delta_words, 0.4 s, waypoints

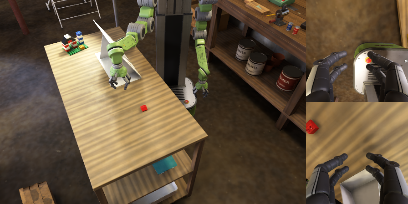R -209 974 1050, -1 100 2, -99 -1 13, 45, tips 18 -30 147, 18 31 147, -18 30 146, -18 -30 146. L 366 1423 1403, 0 100 0, -100 0 -5, 49, tips 18 33 146, 18 -33 146, -18 -33 146, -18 33 146. Base. Camera 1865, -1 73 68, 100 2 0

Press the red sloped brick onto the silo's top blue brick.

R right 110 down 30 near 86 tipnear 1 ccw 28 tipright 1 close 1i500500500m500500501r500501500 L right 0 tipaway 0 open 1t500500500i500499500m500499500r500501500
